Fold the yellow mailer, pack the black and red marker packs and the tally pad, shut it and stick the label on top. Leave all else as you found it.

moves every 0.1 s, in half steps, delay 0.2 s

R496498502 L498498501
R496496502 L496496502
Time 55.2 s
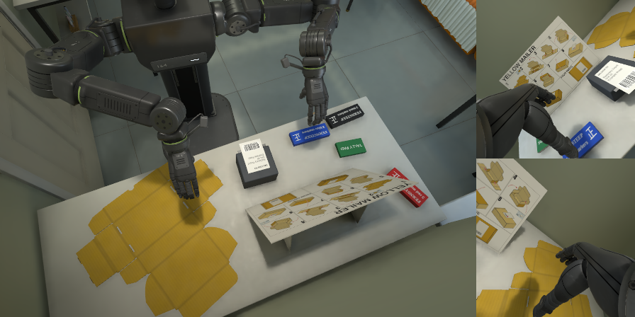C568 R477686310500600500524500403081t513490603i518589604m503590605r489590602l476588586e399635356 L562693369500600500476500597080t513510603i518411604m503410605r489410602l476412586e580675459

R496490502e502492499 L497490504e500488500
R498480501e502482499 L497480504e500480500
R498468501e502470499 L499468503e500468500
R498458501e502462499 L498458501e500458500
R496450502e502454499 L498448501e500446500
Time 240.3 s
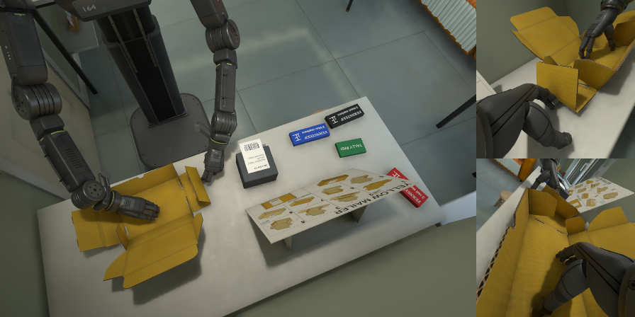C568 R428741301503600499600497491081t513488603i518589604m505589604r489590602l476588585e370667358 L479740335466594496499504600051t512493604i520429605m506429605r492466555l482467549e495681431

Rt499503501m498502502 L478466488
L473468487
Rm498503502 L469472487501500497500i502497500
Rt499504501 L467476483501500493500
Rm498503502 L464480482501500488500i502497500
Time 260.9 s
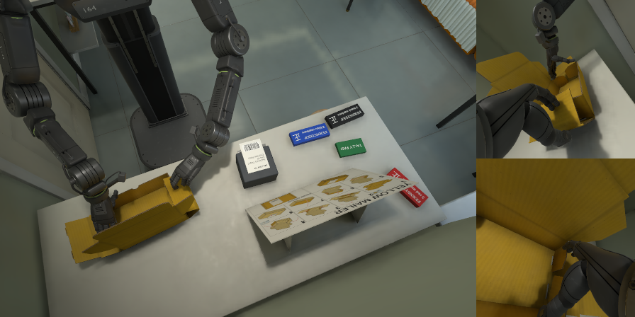C568 R413727292498599513512513402081t513469589i518610590m504613590r489611588l474605570e358672363 L462725321475593473563536568046t513490604i520432605m505431605r492467555l482467550e501671416

hold
hold
hold
hold
hold
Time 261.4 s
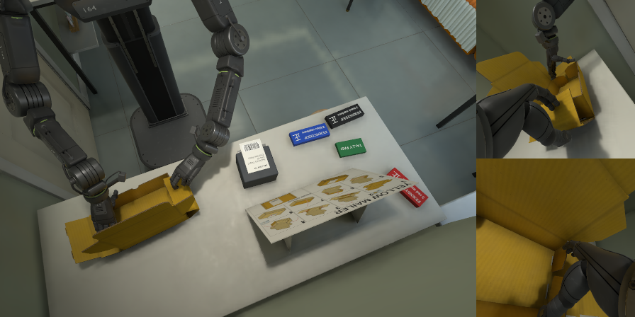C568 R413726292498599513512513402081t513469589i518610590m504609591r489611588l474605570e358672363 L462725321475593473563536568046t513490604i520431605m505431605r492467555l482467550e501671416

hold
Rm499493504 Li500502500
Rm499494504
hold
R496510504504498500500m500495504 Li500501501
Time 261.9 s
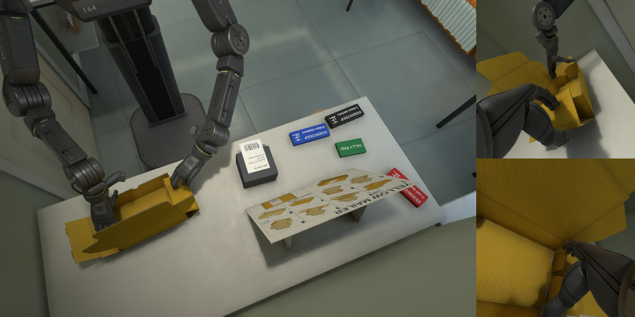C568 R413727292498599513512513402081t513469589i518610590m503609591r489611588l474605570e358672363 L462725321475593473563536568046t513490604i520431605m505431605r492467555l482467550e501671416

R490512503502488499500
R481516503495476498500m500496504
R479522504487472497500
R482526505482478496500 Li500502500
R493526504479494495500m501497503
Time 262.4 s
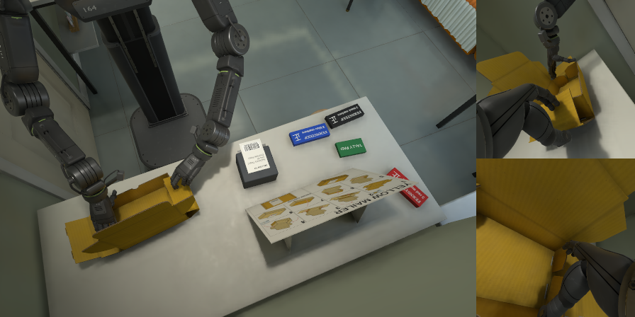C568 R412727292498600508521509403081t513469589i518610590m503609592r489611588l474605570e354672365 L462725321475593473563536568046t513490604i520431606m505431605r492467555l482467550e501671416

R504524504482512496500 Li500502499
R515520504489526496500m500497502e529518517
R521514503497534499500e542516508
R519514502500526500500e538510503
Rt505500501
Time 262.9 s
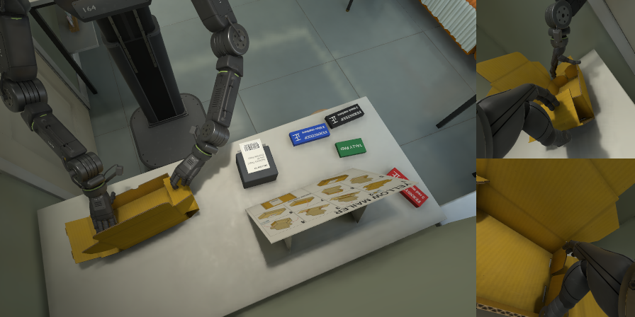C568 R411730292501600493518493402081t509469588i518610590m504610592r489611588l474605570e354675370 L462726321476593474563536568046t513490604i520432605m505431605r492467555l482467550e501671416

R504512503t507500501m499497501 Li500499500
hold
Rt510499500m499498501
Rt511499500 Lt500502500i500496500m500497500
Rt511499500 L502502499496496504500t500503500i500495500
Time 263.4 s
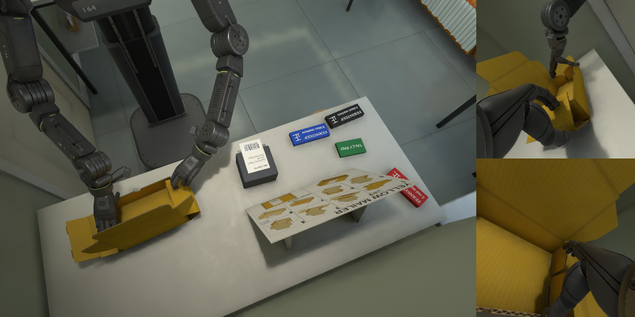C568 R413730292500600494510494401081t507469589i518610590m504610591r489611588l474605570e356676370 L462726321476593474564536569046t513490604i520432605m505431605r492467555l482467550e501671416

Rt510499500m499498501 L506504499492494506500i500497500
Rt509499500 L508506498489492510500t500504500i500496500m500496500
Rt509500499m500499501 L508506498489492510500t500502500i500498500m500498500
L508508498488490511500t500505500i500495500m500495500
Rt508500500 L508508498488492511500i500497500
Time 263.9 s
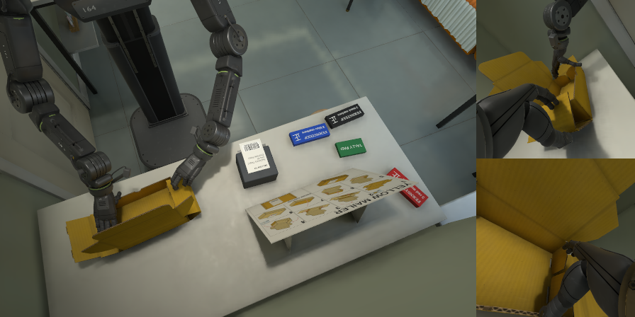C568 R413730292500600494510494401081t512469589i518610590m503610591r489611588l474605570e356676369 L463727321473591469560541569054t513494604i520426605m505427605r492467555l482467550e499673418

L505508497482492514500
Rt505500500 L501508497479496515500t499500500i500501500m500501500
Rt505500500 L498510496474498520500m500501500
L497510495469498523500t500498500i500502500m500502500
Rt504500500 L495512494468498525500t500495500i500503500
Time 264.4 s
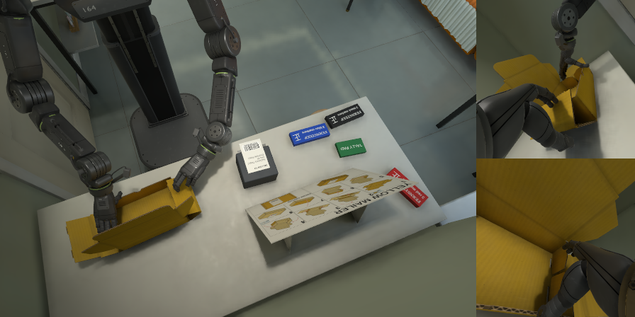C568 R413730292500600494510494401081t515469589i518610590m503611591r489611588l474605570e356676370 L464728319466583457551555566061t512498604i520424605m505424605r492467555l482467550e492678421

L493510495469498523500t500498500i500502500m500502500
Rt504500500 L487500493
Rt503500500 L482490491496500502500t500502500i500499500m501500500
L477484489511500490500m500499500
L474482488518502486500
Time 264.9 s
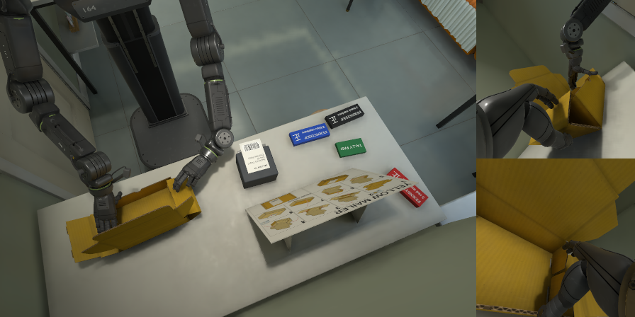C568 R413730292500600494510494401081t514469589i518610590m503611591r489611588l474605570e356676370 L462729318455567441541574553056t512495604i520426605m505426605r492467555l482467550e482679416

L472484489520502486500e529496508
Rt503500500 L474484488518502486500t501499500
L483490493t502498500
hold
hold
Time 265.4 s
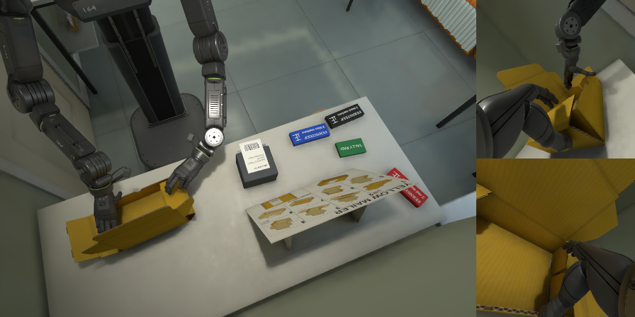C568 R413730292500600494510494401081t513469589i518610590m503611591r489611588l474605570e356676370 L456726315461578451548563561060t511498604i520425605m505425605r492467555l482467550e487679418

Lt502497500
hold
Rm501497502 L497498499504502498500t501498500i500502500m500503500
L490498494512502492500t501493501i500504501
Rt503500500 L484496486522502482500t501485500i500507500m500506499r500500498l501500499
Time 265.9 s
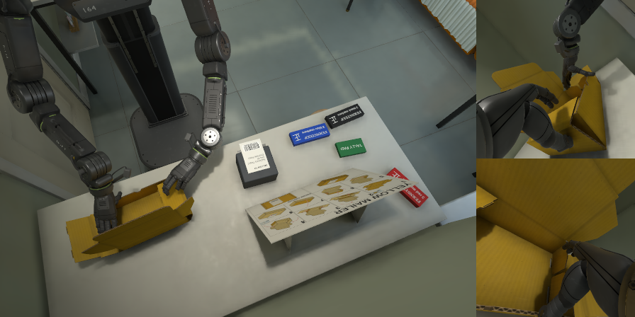C568 R413730292500600494510494401081t513469589i518610590m503611591r489611588l474605570e356676370 L456725315462579451549562562059t512497604i520426605m505425605r492467555l482467550e488678417

L480498483530500476500t502475497i499511499m500510498l501500498
L484500486532500475500t502469493i499514498m500513497r500500497
L488500490522498482500t500505500i500496500m500498501r500500501l500500501
Lt504510501m500493502
Lt505512501
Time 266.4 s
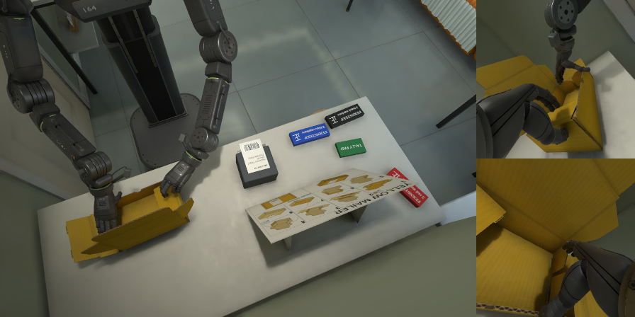C568 R413730292500600494510494401081t512469589i518610590m503611591r489611588l474605570e357676369 L453726313473591467557542571030t509482603i519440604m505438603r492467553l482467548e494671410

Lt505507500
hold
hold
Rm500497502 L497502499510508493500t502499500
L494504496520514483500t501498500i500501500m500501499
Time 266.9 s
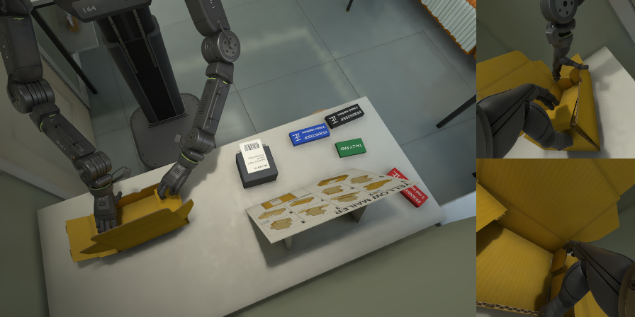C568 R413730292500600494510494401081t513469589i518610590m504611591r489611588l474605570e356676370 L452726313476592469557539572054t513496604i519430605m505430605r492467555l482467549e495670409

L492506493531516473500t500491500i500504500m500503499
L495508494534512469500t500484500i500507500m500506499r500500498l500500498
L495510494535508467500t501476498i500510500m500509499
Rm500497502 L497512495533508468500t501472495i499511499m500511498r500500497
L497512495530508471500t502472493i499509498m500511497l501500498
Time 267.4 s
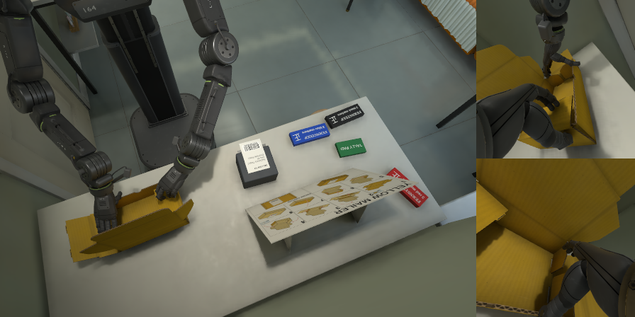C568 R413730292500600494510494401081t513469589i518610590m504611591r489611588l474605570e357676370 L452728313488599488568517571043t513490605i519435605m505434604r492467554l482467548e492662399

Rm500497502 L496512497524506477500t502481496i500503499m500506498r500500498
Rm500495503 L498512501516506478500i500505499m500510499r500500498l501499498
Rt501500500 L500512504509506478500t501495499i500502500m500506500l500500499
Rt499500500m500493504 L502514508495508473500t500498500i500501500m500501500r500500501e500490496
Rm501492504 L499516512482508469500t500499500m500499500l500500501
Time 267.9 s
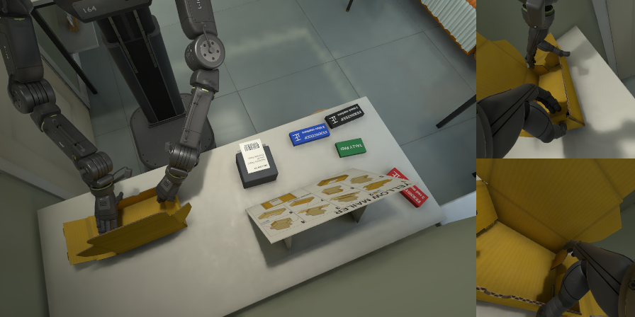C568 R413731292500600493509493401081t515469589i518610590m503613589r489611588l474605570e357676370 L452730312506600505572492569022t513477603i519445604m505440603r492467551l483466546e483657391

Rm501492505 L500516513472508467500t500499500l500500501
Rt499500500 L499516516469508469500t500500501i501497502m500499502r500499504l500501504
Rt498500500m501492505 L501514515474508475500t500496500i501499501m500501501r500499502l500501503
Rm500491505 L502510513481506485500i500501500m500502500l500500501
L505508509488504495500r500500499
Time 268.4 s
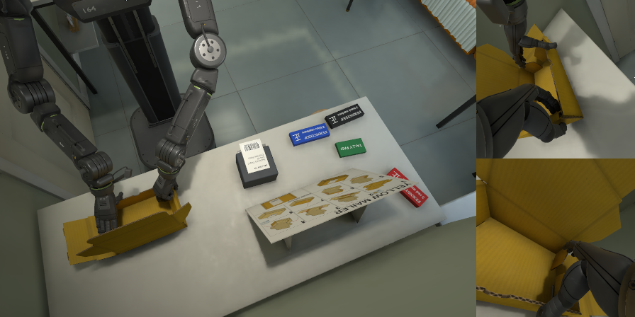C568 R413731292500600492509492401081t514469589i518610590m503613590r489611588l474605570e356677370 L453732313530595490573484566023t513477604i520443605m506439605r492466554l482467548e488657393

Rt498500500m500491505 L506506508
Rm501490505 L508506507497500504500
L508504507
Rt499501500 L508504507500500504500
L510504506500500504500
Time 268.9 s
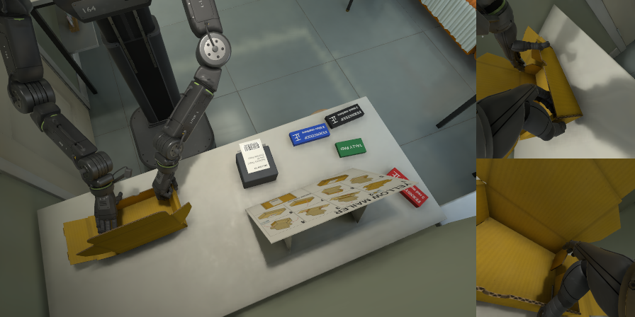C568 R413731292500600492509492401081t513468589i518610590m503612590r489611588l474605570e357677370 L453733314533593482574486566021t512474603i519443605m506439605r492466553l482467548e490658394

Rm500490505 L510506506498500505500m499504499
L508506507t501499500
hold
L505504506
Rt499501501
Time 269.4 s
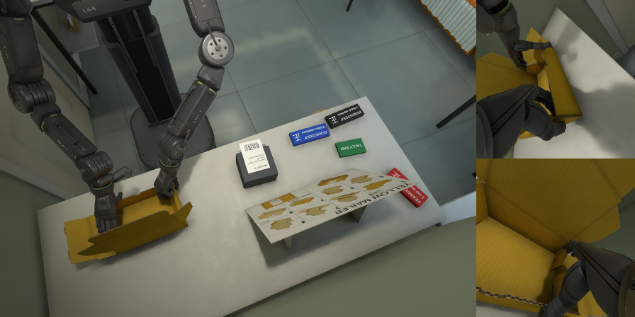C568 R413731292500600492509492401081t513469588i518610590m504611590r489611588l474605570e357677370 L454733314530593481575490566021t513474603i519442605m505439605r492466553l482467548e492658396

hold
hold
L507502505496500515500
L507500505493502530500
L507498505489502541500
Rt500501501m499490505 L507496505489502546500
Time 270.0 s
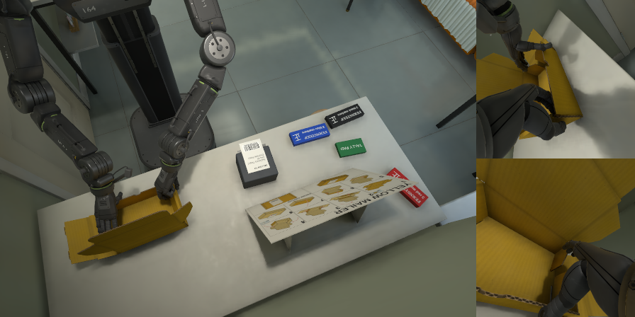C568 R413731292500600492509492401081t512469589i518610590m504611590r489611588l474605570e357677370 L454733314523595479575496566021t513474604i519442605m505439605r492466553l482467548e494659397

L506494504489502546500t500496499i500505499m500504499r500500499
L506494504489500541500t501495498m500505499l500500499
Rt501500501 L504496503490500530500t501493498i500505499
Rm501490505 Lt501492498m500506499
L501498502t502491497i499505499m500506498r500499499l501500499
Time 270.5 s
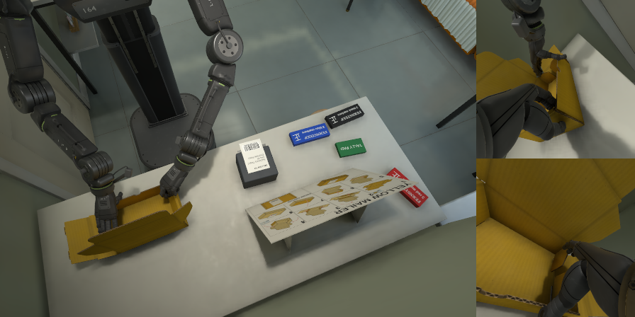C568 R414731292500600492509492401081t512469589i518610590m503611590r489611588l474605570e356677370 L454732314495596473574522564019t512474603i520444605m505440605r492466553l482467548e498661401

Rt501500500 Lt502489497i499506499m500507498
Rm501492505 Lt503488497i499506499m500507498
Lt503487496i499506498m500508497r499500499l500499499
Rt501500499m501493505 L498498501501498497500t503485495i499507498m499508497r499500498
L496500500504498485500t503484495i499508498m499509497l500499499e506470477
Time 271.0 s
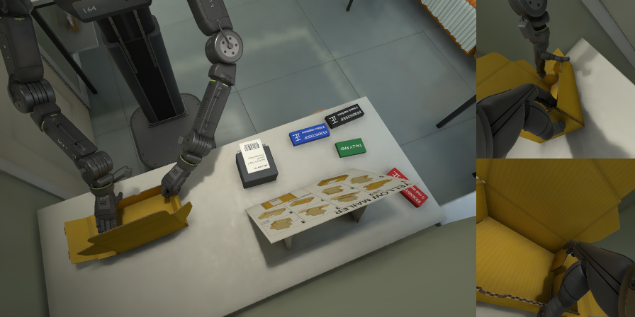C568 R413731292500600492509492401081t513469590i518610590m503609591r489611588l474605570e356677370 L454732314491595471573526563016t512473603i520446605m506442605r492465552l482467547e497664404

L496500500508500471500t503483494m499510497l500500499
Rm501494504 L496500500510500461500t504481493i499509497
L496502500511500459500t504479492i499509497m500511496
L496502500509498464500t504478491i499510497
Rm500494503 L498504501504498473500t504477490m500511496r500499499l500500499
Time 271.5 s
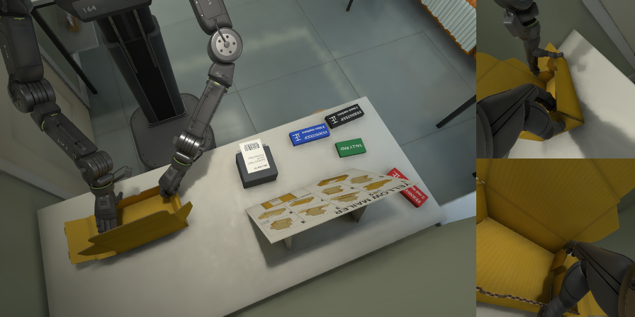C568 R413731292500600491509491401081t513469589i518610590m504610592r489611588l474605570e356677371 L453732314510596476576508564015t512473604i520447605m505443605r491465550l482466545e497656397

L501502502501498497500t504475489i499510497m499512496e497494495
Rm500495503 L504502503497500520500t504474488r500499499
L506500504494500537500t504472488i498511497
L508500503490500543500t505471486m500513495
L507498501489498544500i498512496
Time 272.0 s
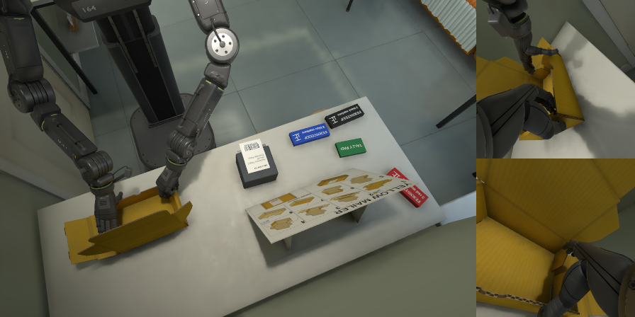C568 R413731292500600491509491401081t513469588i518610590m503610591r489611588l474605570e356677371 L453732315510596475577509564015t512473604i520448605m505443605r491464549l481466544e498655396

L507498501488498542500t506471486i498514495m500515494
Rt501500500m501495503 L507498501490498530500t506471485i498515494m499515493r500500499l501499499
Rm501495503
Rt502500500 Lt507470484i497516493m498517492
hold
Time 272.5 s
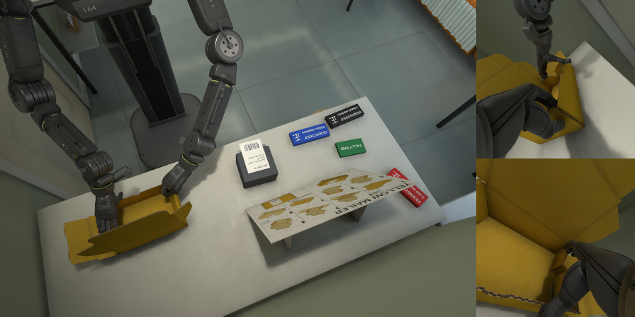C568 R413731292500600492509492401081t514469588i518610590m503611591r489611588l474605570e356676370 L454732315485594469571532563013t512471603i520447605m506443605r491464548l482465543e497665404

Lt508469483i498518493m499519491
R499504503
R499494503t501500500
R499482503t500500501
R499470503t499500501i500499500
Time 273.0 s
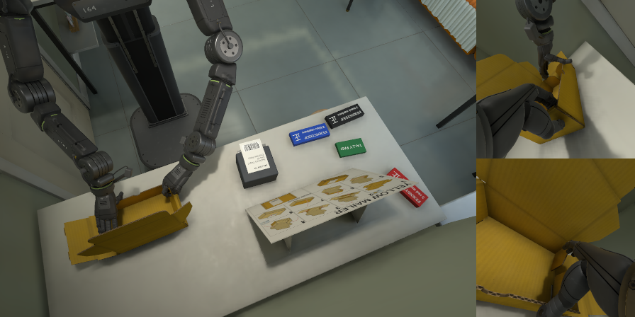C568 R413731292500600492509492401081t515469588i518610590m504610591r489611588l474605570e356676370 L454732314485594469571532563013t512471603i522448605m507443605r491464548l482465543e497665405

R499460507t498503503i500497503m500496503r500497502l501498502 L499498503
R499450525502494499500t498503502i500498501m499500500r500496503 Lt506472485i495517493m498517492r500499499l500500499
R505446545503488501500t499508505i500496503m499499500r500497503l500499502 Lt504479490i496513494m498513494
R518458558503474501500t499502502i500499501m500501500 Lt504477490i496515494
R534474563505464502500t500503502i500497502m500499501r500499501 L500498504t504474487i497517493m499515493
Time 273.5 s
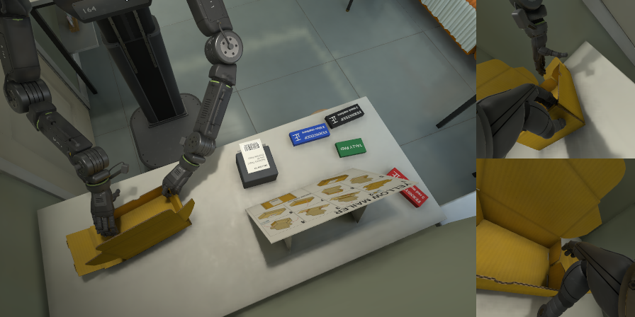C568 R414722295501600494512494401081t513472592i517607592m503605594r489608590l475602574e352676371 L454732314485594469571532563012t515470603i520446606m505444605r491464547l482465543e497665405

R546486564505456502500t500498499i500499501m500501500 L504498516t501479491i498515494m500511495
R551488566505454502500t500500501i500499501m500500501r500499501l501499501 L508498529
R551490566505454502500t500505503i500497502m500499501 L511498539t500480491
R550488567504454500500t500499500i500499500m500499500r500499501 L512498541499502503500t500479491
R550490567504454500500t500503501i500498501m500498500 L510498542e534496523
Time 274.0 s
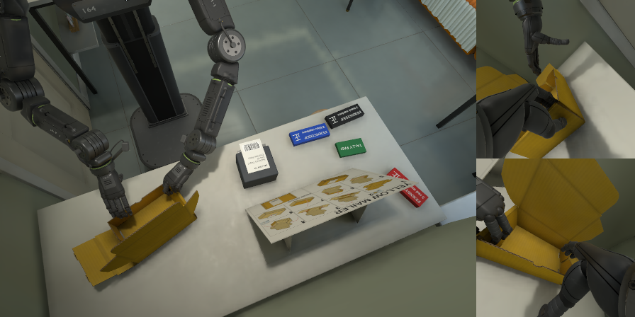C568 R423718309500600497541497409081t513475594i517605594m503605595r489606592l475602574e348675372 L455732318485594469571532563012t517470603i520446605m505445605r491464547l482465542e501665407

R547490561503454501500t500498499i500501500m500501500 L509498540e534494523
R537494542503454501500m500501500 L511498539500502500500e533492521
R525496519503454501500 L512498541e529496526
R513500500503454501500 L512498541
R508502489502454499500 L510498538500502500500
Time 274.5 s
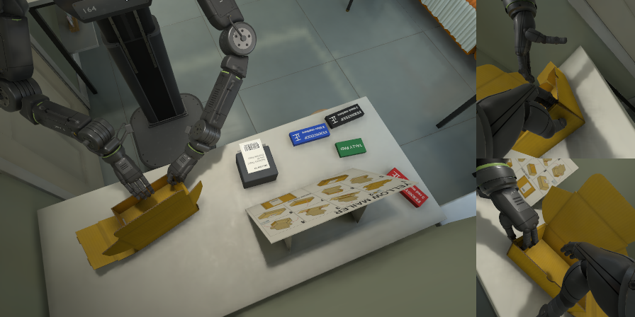C568 R432717320500600499570500429081t513475594i517604594m503605595r489606592l475602574e347673369 L458732326484594469572532562012t516471603i520446605m505445605r491464547l482465542e508663413

R504502485500454500500 L506498526t500479491
R503502483499454498500
R503502483500454500500 L499498507
R504502482500454500500
R505502484500454500500
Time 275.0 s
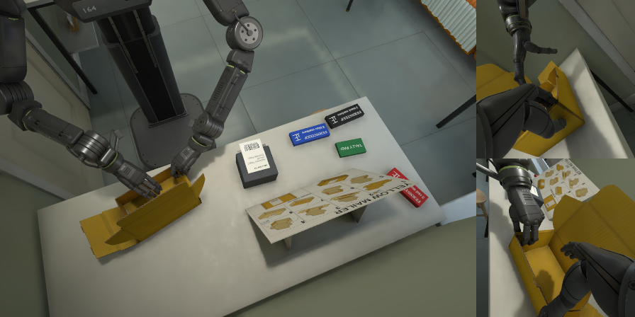C568 R433717317500600500590500457081t513474594i517604594m503605595r489606592l475602574e347667362 L459732331484594469572532561012t515471603i520446605m505444605r491464547l482465542e512663416

R506502486500454500500
R504502487500454500500 Lt499479491
R504502485500454500500
R504502485500454500500
R504500487499456498500
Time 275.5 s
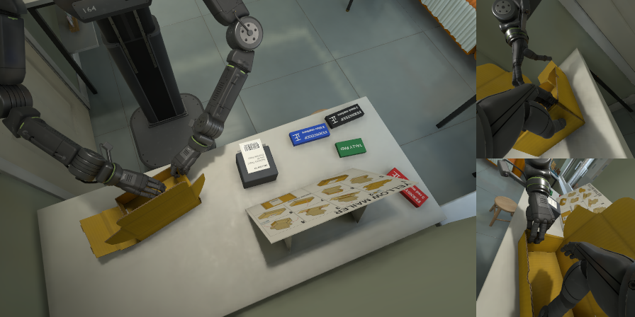C568 R434718313499600500599501488081t513474594i517604594m503605595r489606592l475602574e351663357 L459732331484594469572532561012t515470603i520446605m505444605r491464547l482465542e512663416

R504500489499470498500
hold
hold
R499498503
hold
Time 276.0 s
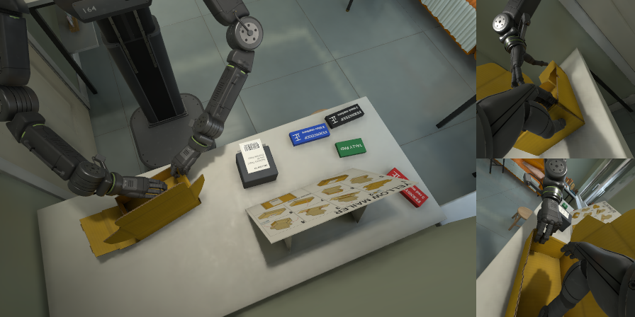C568 R435719310501600500599499511081t513474594i517604594m503605595r489606592l475602574e357661354 L459732331484594469572532561012t514470603i520446605m505444605r491464547l482465542e512663416

hold
hold
L497496504
Lt499480492
L496496502
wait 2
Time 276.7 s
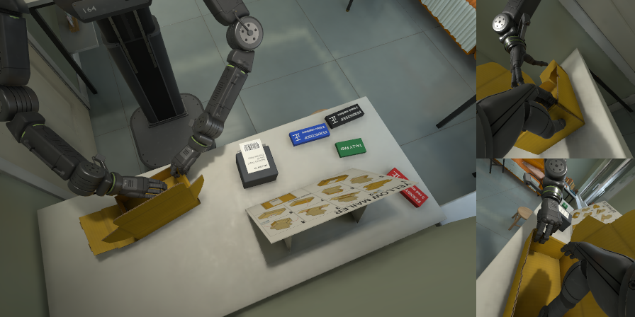C568 R435719310500600500599500511081t513474594i517604594m503605595r489606592l475602574e357661354 L459732331484594469572532561013t514471603i520446605m505444605r491464547l482465542e512662416

L499496503
hold
R506500504500498500500t500505504i500495504m500495504r500495504l501497503
R516500505501496497500 Lt502479491
R527500504502494495500t500509505i500494504m500495503r500494504l501493507
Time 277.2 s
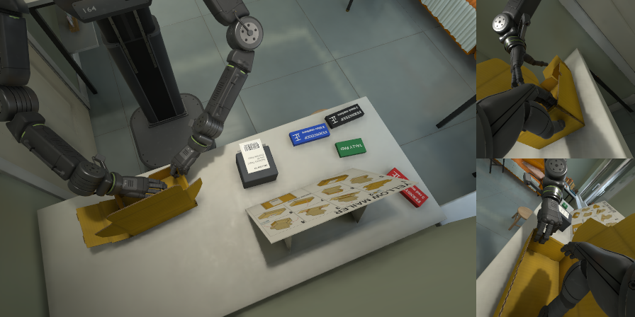C568 R435719310500600500599500511081t513474594i517604595m503605596r489606592l475601574e358661354 L459732331484594469572532561013t512471603i520447605m505444605r491464547l482465542e512662416

R531500504501494493500t500506503i500493504m500495503r500494504l500496503
R534500505501494493500t500506503i500493504m500490506r500490506l500493506
R534498505501494493500t500506503i500494503m500493504r500494503
R530518505500494496500t500506503i500495503m500495503r500494503l500495504
R520552503500496496500t500505503i500495503m500495502r500496501l500495504
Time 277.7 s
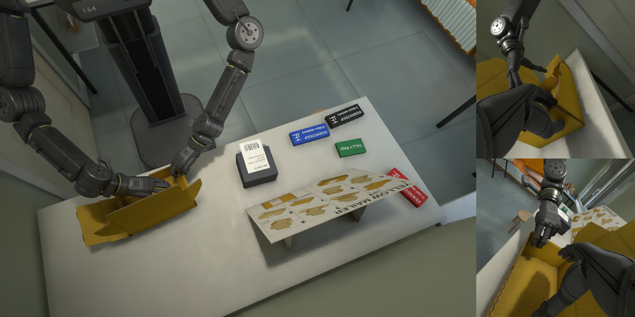C568 R441719311504600501599496515081t513484601i517594602m503594603r489594600l476593582e364662354 L459732331484594469572532561013t512471603i520447605m506444605r491464547l482465542e512662416

R511580504t500502501i500498501m500499500
R504594503t500510503i500495502m500497501 Lt503479491
R501584502t500501500i500499500m500499500r500499500
R500562504t500506502i500497501m500497501
R499540503t500497499i501500500m500499500
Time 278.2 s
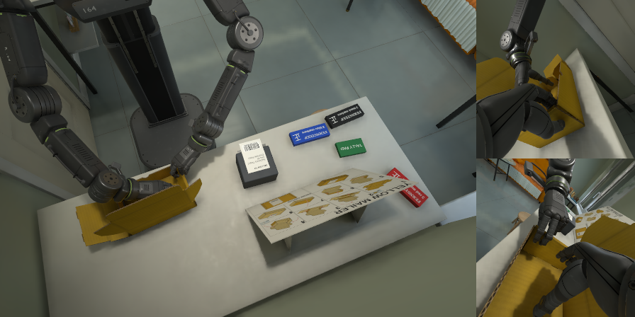C568 R445733311507600502598493518081t513493604i517588605m503589605r489589602l476587586e376665356 L459732331484594469572532561013t512471603i520447605m506444605r491464547l482465542e512662416

R497530504
R495522503498502501500t500498500i500502500m500499500r500499500l500499501
R488514506498506501500 Lt504477490i497514494m499513494
R479512508 Lt505474488i497516494m499515494
Lt505471485i497518492m499517492
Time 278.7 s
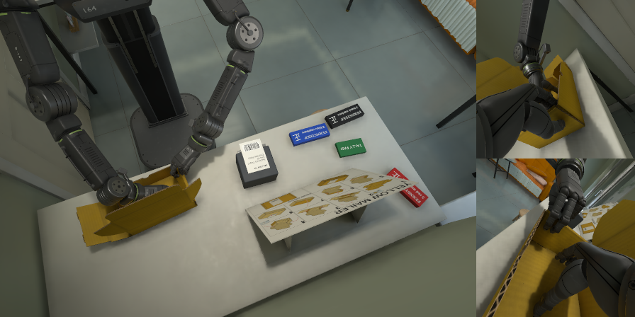C568 R445740311507600501598493518081t513491604i518586605m503587605r489588602l476587586e382664357 L459732331484594469572532561013t512471603i520447605m506444605r491464547l482465542e512662416

Lt506470484i497519492m499518491
hold
Rt504497500
hold
R492512506t505493498i500503499m500503500r500503500l500502499
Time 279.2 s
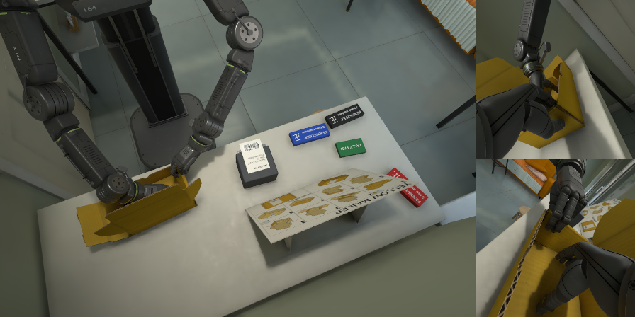C568 R444740312505600500599495515079t510495604i517586605m503587605r490587602l476586587e379666358 L459732331484594469572532561012t512470603i518447605m505443605r491464547l482465542e512663416

R494512505t505491498
R496514506t506489497i500504499m500504499r500504499l500503498
R498514505501502497500t506489495i500504498m500504498r500503499l500503498
R499514507t506488494i500504497m500505497r500504498l500505496
R499514507t506487493i500506497m500505498r500504498l500505496
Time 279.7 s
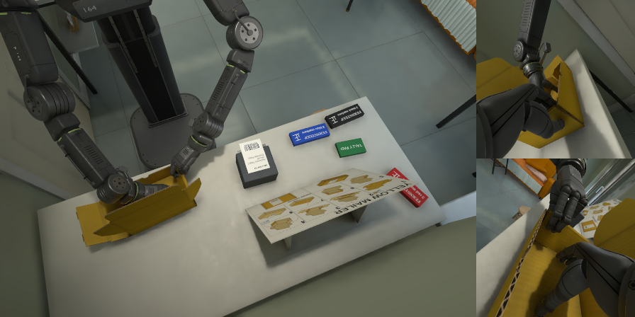C568 R445741312505600500599495516081t511490603i517591604m503590605r489591601l477588586e380666358 L459732331484594469572532561012t512470603i518447605m505443605r491464547l482465542e512663416

R499514507i500504497m500502499r500502499l500502498
R499514507t506484490i501510493m500505497r500505497l499507495
R504514507502500499500t504492495i501509495m500501500r500501499l499502499
R506512508t502488493i501513491m500506497r500505496l499505496
R509512509t502488490i501516487m500510494r500508494l499507494
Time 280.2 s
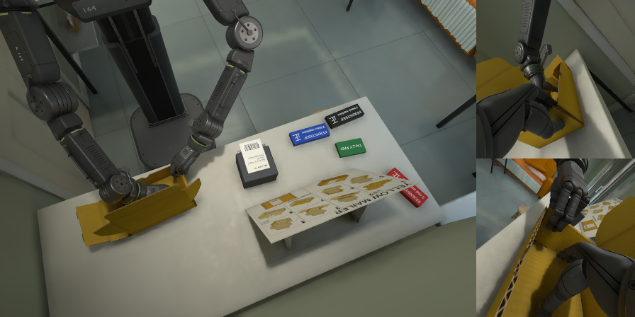C568 R446742312506600500599494515081t514477596i517591603m503595602r489596599l477591584e382666358 L459732331484594469572532561012t512470603i517447605m505444605r491464547l482465542e512663416

R512512510t501491491i501518486m500511493
R512512510t502490489i502521483m500514490r500508495l498508492
R513510507501500502500t500491490i502519485m500513491 Lt507469483i500516493m499514493
R511506508501500502500t499492492i501517487m500510493
Rt494493492m500505498 Lt505469483i500511495m500510495
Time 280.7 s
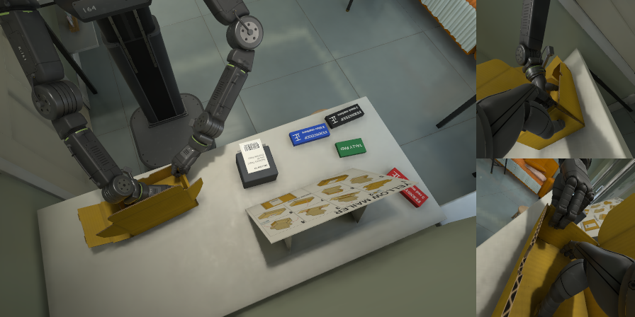C568 R447744312505600500599495515081t515468588i518604591m504607592r489607591l475602574e387664358 L459732331484594469572532561008t513471603i517452604m505448603r491464547l482465542e512662416

Rt496500499i500503500m500499501 Lt505468482i499512495m500512494
Rt499508506i499496506m500494504
Rt501516510i500491508m500491504
Rt501520512i500489507m500492504
Ri500491505
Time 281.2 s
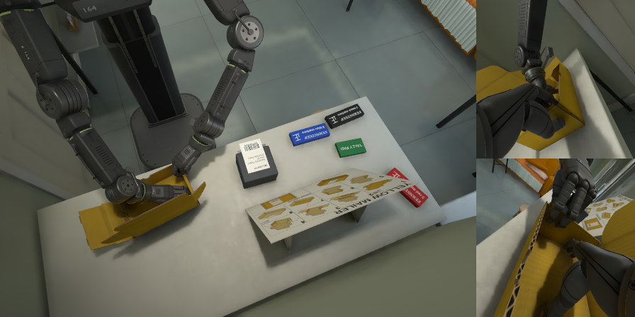C568 R448745312503600501599497515081t511468588i517609590m504610591r489609590l474603572e389663358 L460732331485594469572532561005t513470603i521455603m503450603r491464547l482465542e512662416

hold
L490496498503500496500
Rt501516510m500497502 L490498498507500487500
Rt501513509i500497502 L490498498511498481500e510430432
Rt501512508i500498502 L490500498515498477500e500456451
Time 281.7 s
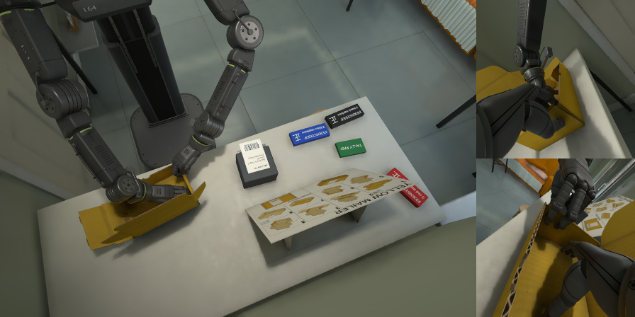C568 R449744312503600500599497515081t511472591i517603594m504606593r489609590l474603572e389663358 L460732332485594470572531562005t513470603i522455603m503450603r491464547l482465542e512662416

Rt501510507i500499501m500499501 L490500498518498473500e486498482
Rt501509506i500500501 L492506497516498474500
Rt501507505i500501500 L494512496513498478500
Rt501505504i500501499m500500501 L495518498512498483500t505467482m501510496
Rt501504503i500502499 L495522498512500487500
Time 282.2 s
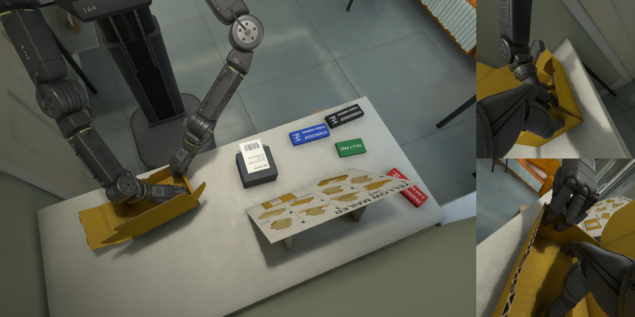C568 R449744312503600500599497515081t511471591i518603595m504606593r489609590l474603572e389663358 L459733331504598480575510565004t513470603i521455603m503451602r491464547l482465542e511656407

Rt502503502m500501500 L496524500509500491500t505468483i496511495
Rt502502502i500502499 Lt505468482i496510495m500511495
hold
Rt503502502
hold
